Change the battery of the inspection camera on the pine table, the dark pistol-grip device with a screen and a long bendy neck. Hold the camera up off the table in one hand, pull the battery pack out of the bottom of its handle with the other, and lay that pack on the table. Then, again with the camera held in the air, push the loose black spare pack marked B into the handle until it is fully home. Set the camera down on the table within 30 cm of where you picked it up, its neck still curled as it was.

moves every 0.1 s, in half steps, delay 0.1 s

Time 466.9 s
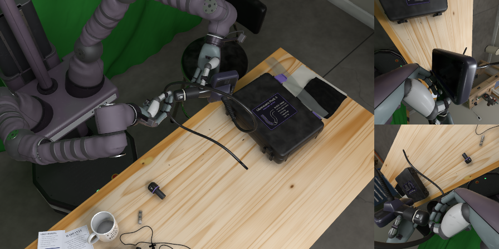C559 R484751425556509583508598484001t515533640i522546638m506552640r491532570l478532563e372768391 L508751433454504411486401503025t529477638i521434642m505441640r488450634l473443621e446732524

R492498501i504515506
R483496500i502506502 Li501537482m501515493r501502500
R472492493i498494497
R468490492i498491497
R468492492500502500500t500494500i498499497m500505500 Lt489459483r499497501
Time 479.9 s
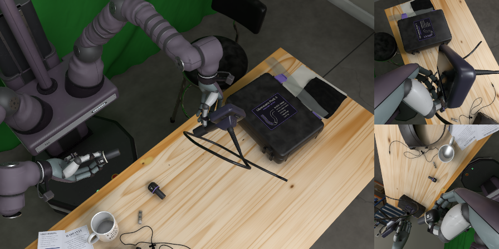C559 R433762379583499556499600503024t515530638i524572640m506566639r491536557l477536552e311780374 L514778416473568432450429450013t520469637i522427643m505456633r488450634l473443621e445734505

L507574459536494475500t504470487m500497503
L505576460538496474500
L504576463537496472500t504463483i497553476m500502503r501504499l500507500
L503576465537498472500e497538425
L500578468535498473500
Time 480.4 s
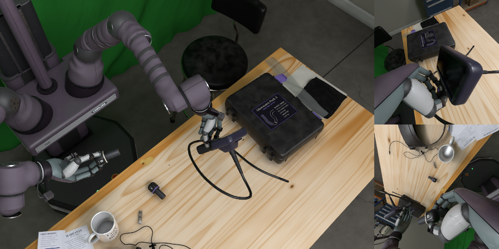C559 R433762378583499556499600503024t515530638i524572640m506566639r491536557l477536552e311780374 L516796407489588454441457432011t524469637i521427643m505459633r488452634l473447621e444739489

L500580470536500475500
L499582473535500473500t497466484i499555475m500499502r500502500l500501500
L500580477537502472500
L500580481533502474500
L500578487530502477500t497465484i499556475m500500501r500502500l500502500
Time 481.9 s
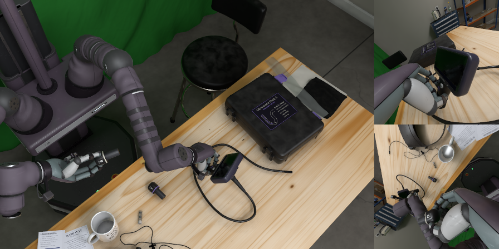C559 R433762378583499556499600503024t515530638i524572640m506566639r491536557l477536552e311780374 L518832401516599493434505425007t527466638i519425644m505464633r488460633l473454621e440757463

Lt498464483i499558475m500501500r500501500l500501500
R502498506
R503498508
hold
hold
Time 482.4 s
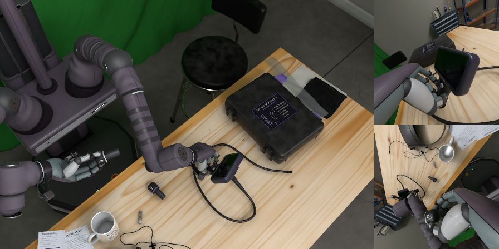C559 R434762379583499556499600503024t515530638i524572640m506566639r491536557l477536552e311780374 L518832401516599493434505425006t527466638i519425644m505465633r488461633l473455621e440757463

Rt503529489i496477492
hold
hold
L499500503499502498500
L499506503501504496500
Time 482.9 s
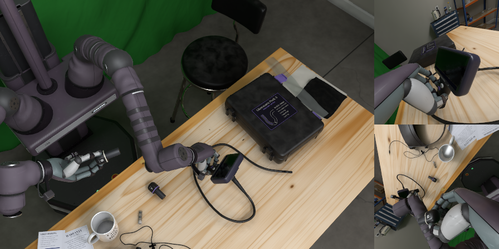C559 R434762379583499556499600503024t515530638i524572640m505565639r491536557l477536552e311780374 L518832401516599493434505425006t527466638i519425644m505465633r488461633l473455621e440757463

L499514503501508491500
L498522505502512487500
L498526505504512486500
L498526505502512487500
L497522503501508491500t499465483i498560475m500501500r500501500
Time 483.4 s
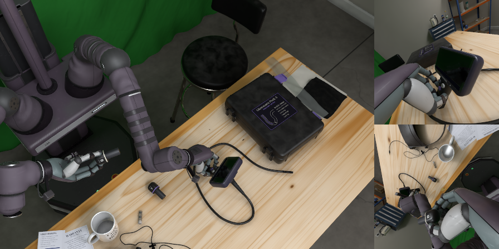C559 R433762379583499556499600503024t515530638i524572640m505565639r491536557l477536552e311780374 L518836401523597494430512430005t527465638i519425644m505465633r488461633l473455621e438756463

L499520503500506494500
L501516502
L501512502
Li498562473m500501500r501501500
hold
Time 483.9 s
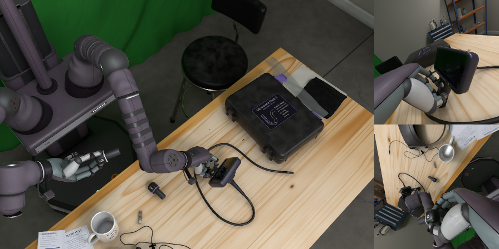C559 R433762379583499556499600503024t515530638i524572640m505565639r491536557l477536552e311780374 L518840401526596494428515432004t527463637i520423645m505466633r488462633l473455621e437756462

L501500502
Rm501491497
hold
L499502503501500502500t498471487i498553481
L499500503t499487496i500524496
L496496501500500500500t500501500i499499500m500499500r500499500l500499500
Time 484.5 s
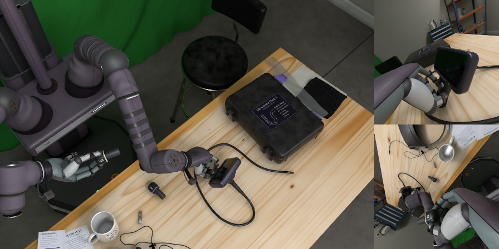C559 R433762379583499556499600503024t515530638i524572640m506565639r491536557l477536552e311780374 L518840401526596494428515432004t528464638i521423645m505467633r489463633l473455621e437756462

L497496503t499502499i499496499m500497500r500497500l500497500
L499496504t499503499i499494498m500495500r500495500l500495500
L503496508t494516501i500492497m499479503r499480502l500481500
L505496507t491528502i501486497m499466506r499467503l499469500
L505496509t491533502i501479497m499454506r499456503l500461500
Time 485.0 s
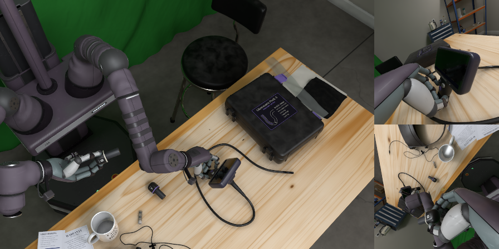C559 R433762379583499556499600503024t515530638i524572640m506565639r491536557l477536552e311780374 L518840401526596494428515432026t525475638i520416643m504452635r489449634l473442621e437756462

L505496509t494536501i501476498m500457504r499457501l500464501
L505496507t496524500m500471502r499471500l501476500
L505496507t498514499i500496500m500484500
L501492508t499504499i500505500l500495499
L495486510i500508500r500499500e504490511
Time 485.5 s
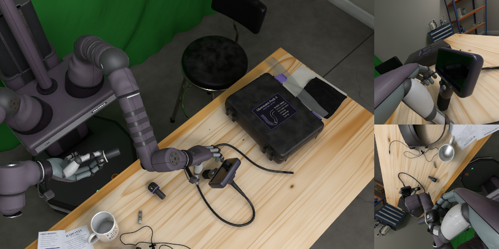C559 R433762379583499556499600503024t515530638i524572640m506565639r491536557l477536552e311780374 L519839402526596494428515432106t516517640i521392641m504400641r487399636l473398622e437755463

L486472513t499500500
L480458515
L479444512498502501500
L480434509499506503500
L484438503496516508500
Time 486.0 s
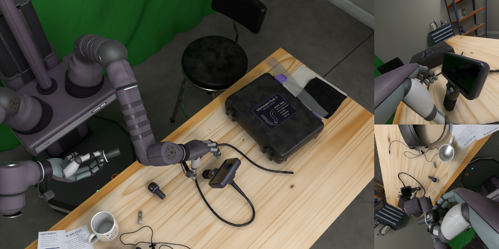C559 R433762379583499556499600503024t515530638i524572640m506565639r491536557l477536552e311780374 L515832404526596493428515433104t515518640i521398640m504399641r487398636l473395621e436750467

L490448501496526512500
L494458500493534517500
L496462499491540518500
L495466498491542516500
L495468498490544514500
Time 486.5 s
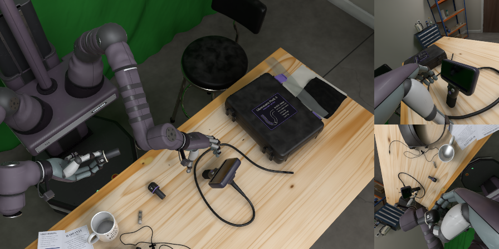C559 R434762379583499556499600503024t515530638i524572640m506565639r491536557l477536552e311780374 L513822403513598485413504450104t515518640i521398640m504399641r487398636l473395621e436741477

L494470496491544511500
L495472498491544510500
L492474496492546507500
L493476498491546503500
L492476496490546501500
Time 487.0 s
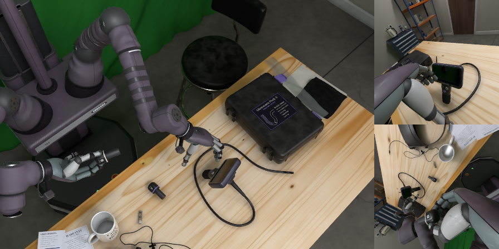C559 R434762379583499556499600503024t515530638i524572640m506565639r491536557l477536552e311780374 L511816402499597477402495482104t515518640i521398640m504399641r487398636l473395621e439736489

L492476496487544500500
L492478496489544499500
L492480496489544498500
L492484496488544496500
L492484496487544494500
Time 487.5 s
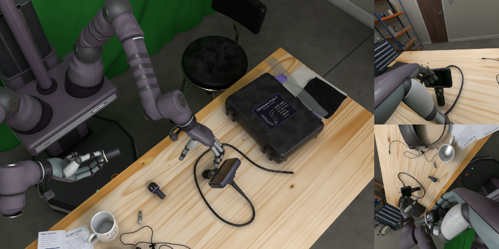C559 R434762379583499556499600503024t515530638i524572640m506565639r491536557l477536552e311780374 L509811400491595471402495517104t515518640i521398640m504399641r487398636l473395621e440733499

L492486494487544492500
L494484494484544491500
L494488494482542489500
L494490494481540488500
L493492492480538486500
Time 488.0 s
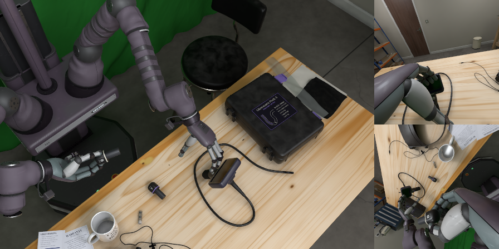C559 R434762379583499556499600503024t515530638i524572640m506565639r491536557l477536552e311780374 L507808398486592464413506548104t515518640i521398640m504399641r487398636l473395621e443732506

L493494492480538484500
L495496491477536483500
L497496491474534481500
L499498490470530481500
L501502489467526480500
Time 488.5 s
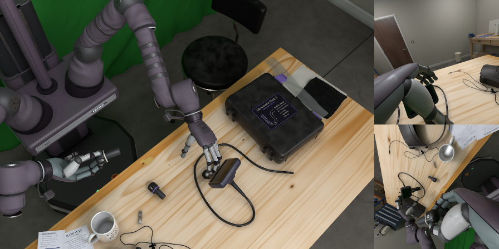C559 R434762379583499556499600503024t515530638i524572640m506565639r491536557l477536552e311780374 L506807395487587453431526568104t515518640i521398640m504399641r487398636l473395621e448734512

L505508490467520478500
L507512491466512476500
L512514492466502474500
L516518497467492471500
L522522501471482472500
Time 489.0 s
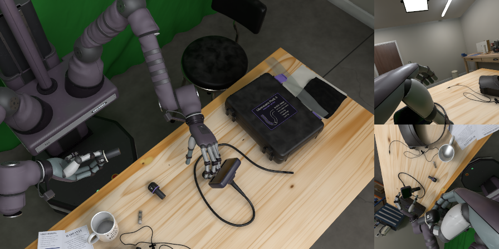C559 R434762379583499556499600503024t515530638i524572640m506565639r491536557l477536552e311780374 L508809391496575434446554564104t515518640i521398640m504399641r487398636l473395621e451736510

L523524505476476472500
L524526509482470472500
L524528513488466472500
Rt503529490i497477492m501491498 L520530516495462474500
L521528518498460475500
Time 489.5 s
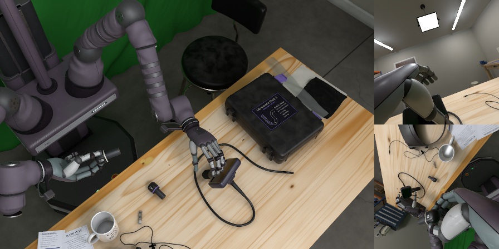C559 R434762379583499556499600503024t515530638i524572640m506565639r491536557l477536552e311780374 L515814392525562425449574544104t515518640i521398640m504399641r487398636l473395621e450738501

L517524518499464479500
L513520514500472483500
L508512510501482489500
hold
L501498502
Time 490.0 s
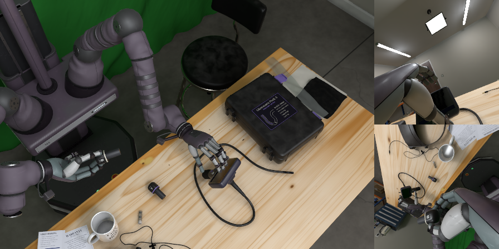C559 R434762379583499556499600503024t515529639i524572640m506565640r491536557l477536552e311780374 L520819395549556433451581532104t515518640i521398640m504399641r487398636l473395621e449741492

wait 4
L501498502
L501498504
hold
hold
hold
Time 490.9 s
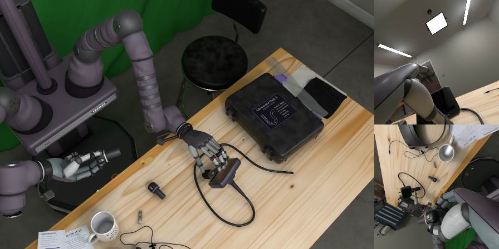C559 R434762379583499556499600503024t515529639i524572640m506565640r491536557l477536552e311780374 L520818395549556434451581532104t515518640i521398640m504399641r487398636l473395621e449741492

L503502497
L508508493
L516516484500498500500
L520522478
L521522476499498498500
L519522476499498498500
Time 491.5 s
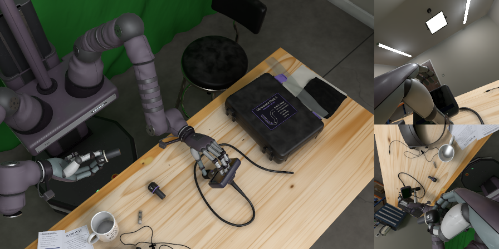C559 R434762379583499556499600503024t515529639i524572640m506565640r491536557l477536552e311780374 L522821392550556434451581532104t515518640i521398640m504399641r487398636l473395621e450743489

L519518481
L515516482
L511512488
L506506492
L503502497
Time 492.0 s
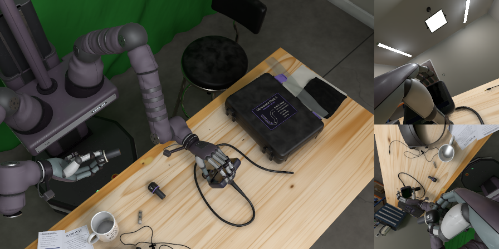C559 R434762379583499556499600503024t515529639i524572640m506565640r491536557l477536552e311780374 L526825388551556434451581531104t515518640i521398640m504399641r487398636l473395621e452749484

hold
hold
Lt500495500i500506500m500505500r500505500l500504500
hold
Lt500496500i500506500m500505500r500505500l500503499
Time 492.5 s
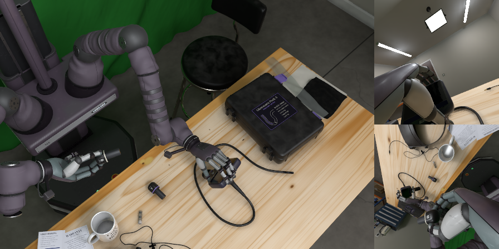C559 R434762379583499556499600503024t515529639i524572640m506565640r491536557l477536552e311780374 L527826387551556434451581531098t515515640i521402640m504402641r487401636l473398622e453749483

Lt500496500i500506500m500505500r500505500l500503499
Lt500496500i500506500m500505500r500505500l500504500
Rt504530488 Li500506500m500505500r500505500l500505500
Lt500497500i500505501m500505500r500505500l500505500
Lt500497500i500501500m500505500r500505500l500504500
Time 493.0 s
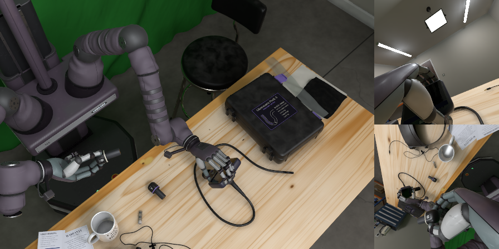C559 R434762379583499556499600503024t515529639i524572640m506565640r491536557l477536552e311780374 L527826387551556434451581531084t515509640i521410640m504409641r487409636l473405621e453749483

Lt500496500m500505500r500505500l500504500
Lt500501500m500500499r500501500l500507500
Lt501481501i500511499m500505499r500502500
Lt502459498i499522498m500511498r500505499
Lt503444492i499529495m501516497r501508499l500503500
Li499529495
Lt503445491i499531495m501518497r501508499l500504500
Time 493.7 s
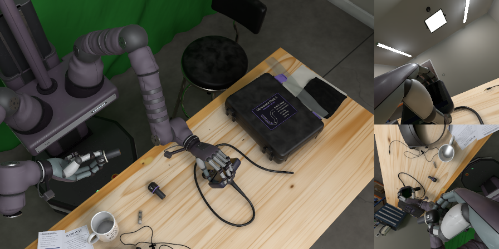C559 R434762379583499556499600503024t515529639i524572640m506565640r491536557l477536552e311780374 L527826387551556434451581532077t515504640i521412640m504412640r487412636l473412621e453749483

hold
hold
L499492503t502445490i499531494l500504501
L499486503
L499474503
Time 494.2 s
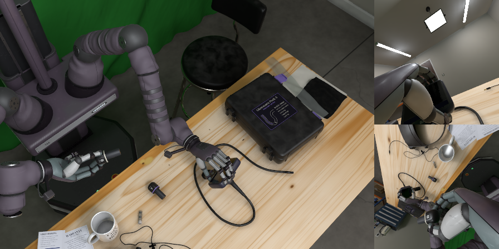C559 R434762379583499556499600503024t515529639i524572640m506565640r491536557l477536552e311780374 L527826387550556434451581532077t516504640i521413640m504413640r488412636l473413621e453749483

L499462503
L499454503
L499454504t498445490r500508499l500502500
L501460504
L499472503
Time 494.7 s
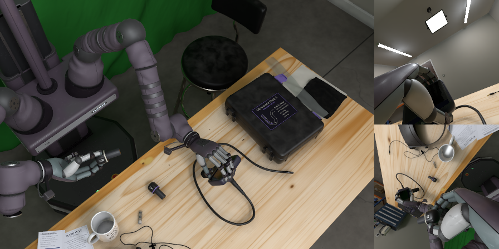C559 R434762379583499556499600503024t515529639i524572640m506565640r491536557l477536552e311780374 L527818387550556434451581531077t519504640i520413640m504413641r487414636l472414621e451746486

L499482503501500497500t496445490l501502500
hold
hold
hold
R502510506505504502500 L499482503
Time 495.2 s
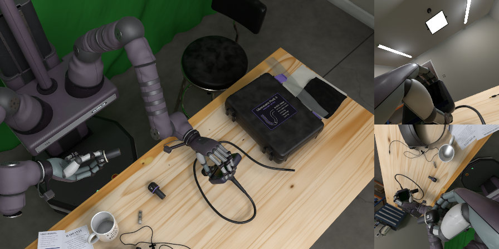C559 R434762379583499556499600503024t515529639i524572640m506565640r491536557l477536552e311780374 L527816387551556434451581531077t518504640i520413640m504413641r487414636l473414621e450744487

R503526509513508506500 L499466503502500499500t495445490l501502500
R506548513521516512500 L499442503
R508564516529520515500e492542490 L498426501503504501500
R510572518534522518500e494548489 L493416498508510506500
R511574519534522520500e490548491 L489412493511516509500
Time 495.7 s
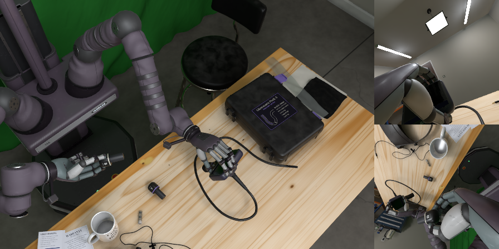C559 R435771380588499547493598517024t515529639i524572640m506565640r491536557l477536552e309783373 L527807387550557434451581533077t516504640i520413640m504413641r487413636l473413621e448741490

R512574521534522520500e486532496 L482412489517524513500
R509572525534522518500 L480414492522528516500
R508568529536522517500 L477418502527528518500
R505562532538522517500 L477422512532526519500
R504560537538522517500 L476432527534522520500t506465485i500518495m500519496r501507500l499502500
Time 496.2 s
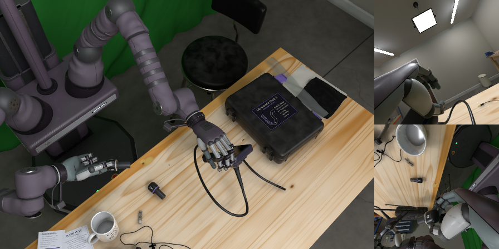C559 R438787384595501531485588544024t515529639i524572640m506565640r491536557l477536552e306791372 L522789385531571437451569553013t512461635i520440636m505427638r487419635l474416621e442733501

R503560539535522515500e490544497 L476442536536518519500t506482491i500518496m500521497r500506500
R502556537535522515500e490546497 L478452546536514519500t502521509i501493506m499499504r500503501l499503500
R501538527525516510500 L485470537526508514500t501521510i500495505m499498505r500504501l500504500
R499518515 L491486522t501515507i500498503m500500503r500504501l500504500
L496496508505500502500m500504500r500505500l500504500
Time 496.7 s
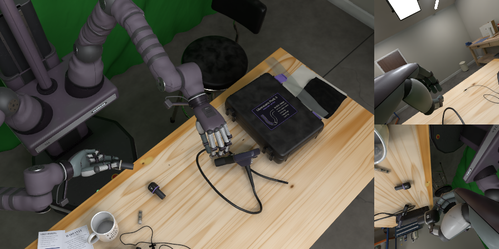C559 R439799390598505517485573567024t515529639i524572640m506565640r491536557l477536552e303799372 L517779393514587453450547573015t515467639i521439640m504436641r488426636l473420621e438729506

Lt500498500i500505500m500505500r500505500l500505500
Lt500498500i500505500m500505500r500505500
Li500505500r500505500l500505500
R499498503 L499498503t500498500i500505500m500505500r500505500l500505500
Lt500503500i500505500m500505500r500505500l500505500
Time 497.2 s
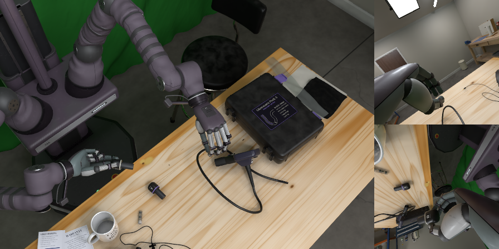C559 R439799391598505517485573567024t515529639i524572640m506565640r491536557l477536552e302799372 L516779393513588454450546573005t515466639i521447640m504445640r488434636l473427621e437729506

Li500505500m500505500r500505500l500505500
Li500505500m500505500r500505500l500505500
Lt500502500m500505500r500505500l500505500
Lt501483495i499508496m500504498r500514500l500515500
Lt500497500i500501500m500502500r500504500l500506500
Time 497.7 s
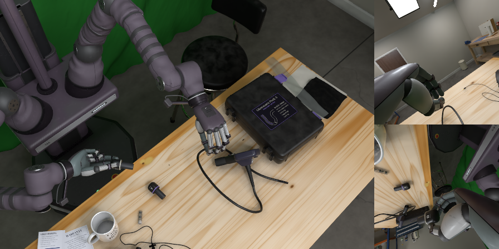C559 R439799391598505517485573567024t515529639i524572640m506565640r491536557l477536552e302799372 L516779393513588454450546573000t515469639i521454640m504453641r488442636l473435621e437729506

L499498504t500505501i501490501m500491500r500500499l500504499
L508502516496494501500t500520501i500481500m500483500r500485500l500491499
L518508534491488505500t500529501i499475500m500469500r500474500l500478500
L532516561484478510500t500535500i499464500m500469501r500470501l500473502
L543524580481470511500t500536500i500462500m500468502r500466500l500467501
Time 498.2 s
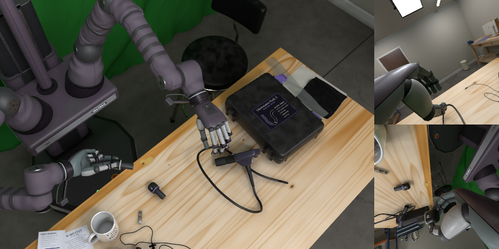C559 R439799390598505517485573567024t515529639i524572640m506565640r491536557l477536552e302799372 L518780396514587452446547570042t515488640i521432641m504430640r488428636l473427621e437729507

L547528592477466512500m500475500r500476500l500478500
L544532591477466512500m500484499r500486499
L543532589477466512500l500495499
L540534586478466510500l500495499
L536534581480468509500
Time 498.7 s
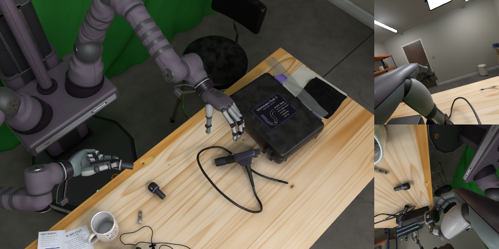C559 R439799391598505517485573567024t515529639i524572640m506565640r491536557l477536552e302799372 L528786414520579442427551545104t515518640i521399640m504399641r487398636l472398621e435727516

L533534576479470507500
L533534571481472507500
L529534566480474505500
L527532560480476505500
L525532555480478505500
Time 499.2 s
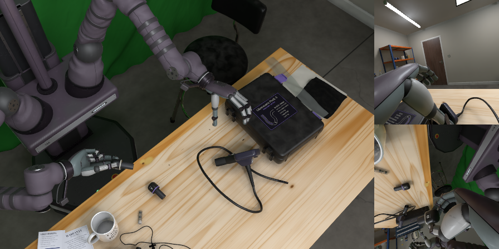C559 R439799391598505517485573567024t515529639i524572640m506565640r491536557l477536552e302799372 L536794429529571436417552519105t515518640i521399640m504399640r487398636l472395621e435726520

L525532548482480502500
L523534543482482502500
L521534535482484502500
L521534529482488502500
L521536523482490502500
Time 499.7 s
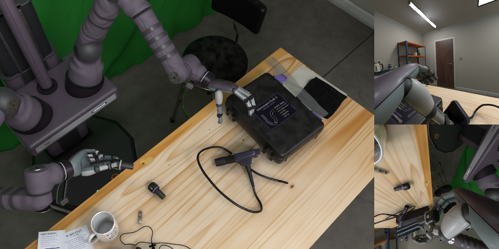C559 R439799391598505517485573567024t515529639i524572640m506565640r491536557l477536552e302799372 L542801439537562431414551500105t515518640i521399640m504399640r487398636l472395621e439728521

L520536516481494500500
L520536508479496501500
L518540502480500503500
L517542494478504503500
L516544490478506503500
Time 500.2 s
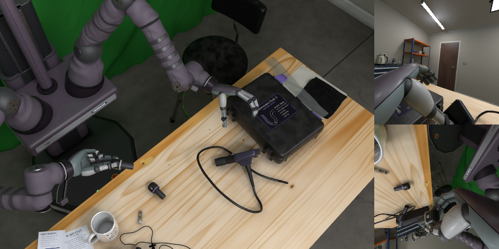C559 R439799391598505517485573567024t515529639i524572640m506565640r491536557l477536552e302799372 L547809440539552424414549490105t515518640i521399640m504399640r487398636l473395621e446732516

L515548482477508506500
L511550477477510508500
L509554471477514508500
L508552468477514508500
L507546464481512507500
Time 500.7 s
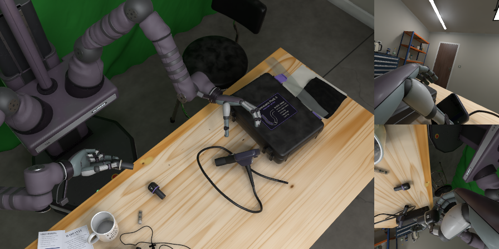C559 R439799391598505517485573567024t515529639i524572640m506565640r491536557l477536552e302799372 L549819435530540413411543489105t515518640i521399640m504399640r487398636l473395621e456741511

L506534462489508504500
Rt503529488i496477492m501491496 L505520466494504502500
L506510475
L504504486
hold
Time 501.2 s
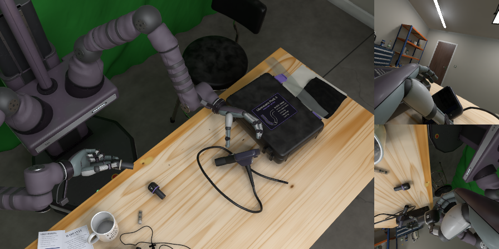C559 R439799391598505517485573567024t515529639i523572640m507565639r491536557l477536552e302799372 L551825427525534409409540490105t515518640i521399640m504399640r487398636l473395621e463749506

hold
hold
L500502494
L501506485
L503512472
L505514465
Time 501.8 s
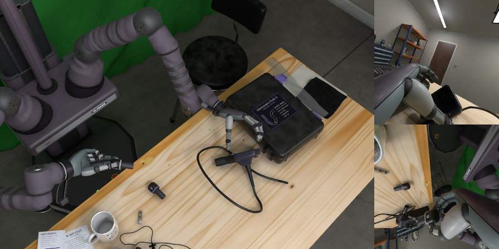C559 R439799391598505517485573567024t515529639i523572640m507565639r491536557l477536552e302799372 L551826425525534409409540490105t515518640i521399640m504399640r487398636l473395621e464751505

L506516458
L510516456e508526461
L509516459
L508512463
L506508475
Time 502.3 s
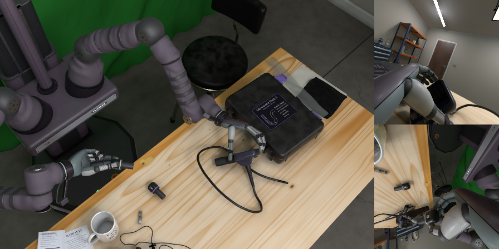C559 R439799391598505517485573567024t515529639i523572640m507565639r491536557l477536552e302799372 L553830416525534409409540490105t515518640i521399640m504399640r487398636l473395621e466755498

L504506482
R499498503
hold
Rt502529489
Lt500496500i500506500m500505500r500505500l500505500
hold
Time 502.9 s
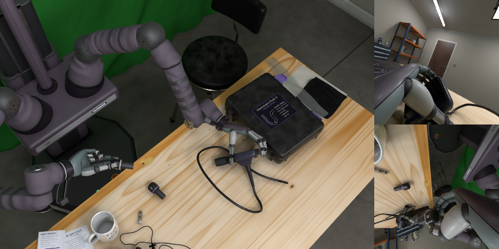C559 R439799391598505517485573567024t515529639i523572640m507565639r491536557l477536552e302799372 L554831412525534409409540490105t515518640i521399640m504399640r487398636l473395621e466758495

Lt500496500i500506500m500505500r500505500
Lt500496499i500506500m500505500r500505500l500504499
Lt500496500i500506500m500505500r500505500l500504500
Lt500496500i500505500m500505500r500505500l500505500
Lt500495500i500505500m500505500r500505500l500505500
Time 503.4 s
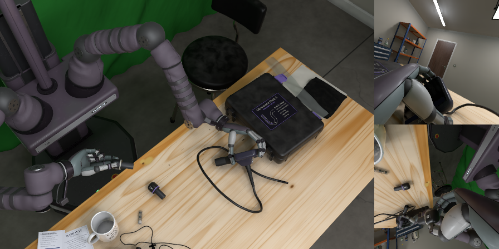C559 R439799391598505517485573567024t515529639i523572640m507565639r491536557l477536552e302799372 L554831412525534409409540490088t515510640i521409640m504407640r488406636l473403621e466758495

Li500505500m500505500r500505500l500505500
Lt500496500i500505500m500505500r500505500l500505500
Lt500495500i499500500m500505500r500505500l500505500
L498498501t500495500i500499500m500505500r500499500l500505500
Lt500501500m500505500r500499500l499500500
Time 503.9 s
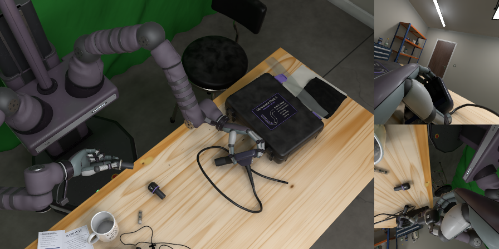C559 R439799391598505517485573567024t515529639i523572640m507565639r491536557l477536552e302799372 L554831412525534409409540490074t515504640i521414640m504415640r488413636l473411621e466758495

Lt500501500m500505500l500499500
Lt500490501i500505500m500502500r500501500l500501500
Lt501468498i499516498m500507498r500504500
Lt503450492i499526495m500512496r500507499l500503500
Lt503447489i499528494m500515496r500508499l500505501
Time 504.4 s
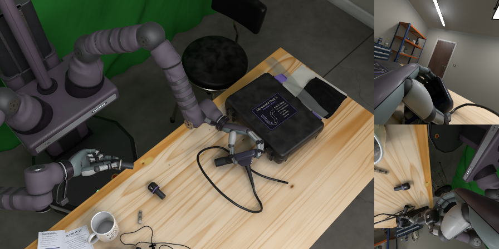C559 R439799391598505517485573567024t515529639i523572640m507565639r491536557l477536552e302799372 L554832412525534410409540490068t515500640i521416640m504418641r488413636l472411620e466758495

Lt504450487i499531493m500514497r500508499l500508501
Lt504453487i499530494m500508499r500508499l500509501
Lr501508499
Ll500508501
Lr501507499
